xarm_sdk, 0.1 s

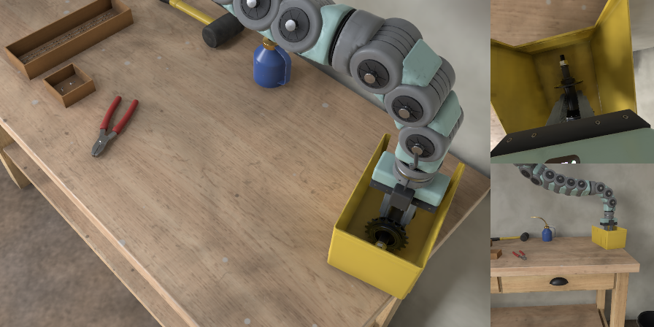R 646 236 44, 0 0 -100, 90 43 0, 24. Base. Camera 908 -271 867, -50 35 -79, 57 82 0
arm.set_servo_cartesian([645.9, 235.9, 44.3, 179.8, -0.1, 115.2])
arm.set_gripper_position(184)
base.move(0.0, 0.0, 0.0)

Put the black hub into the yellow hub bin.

arm.set_servo_cartesian([645.5, 235.4, 41.0, 179.8, 0.1, 115.2])
arm.set_gripper_position(2)
base.move(-0.1, -0.2, 0.0)
